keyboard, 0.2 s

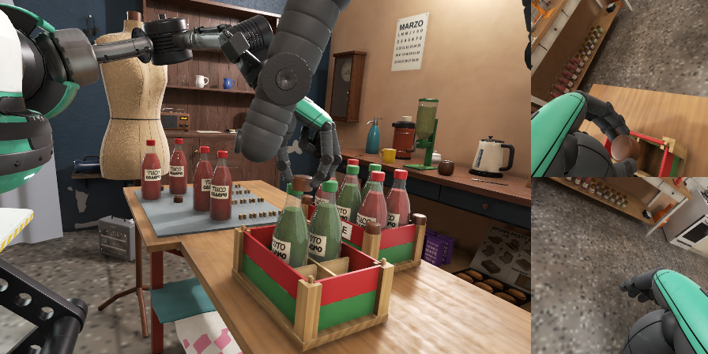R 58 9 120, -1 100 1, 100 1 -5, 96, tips 15 -12 123, 21 106 124, 4 106 125, -13 107 122, -28 104 102. L 61 103 505, -1 100 0, -97 -1 25, 25, tips 15 -27 124, 24 -67 125, 6 -68 125, -10 -43 56, -22 -41 51. Base. Camera 368, 1 21 98, 100 -6 0

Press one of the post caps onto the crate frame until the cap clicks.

L> d13 f32 s19 e1 x15
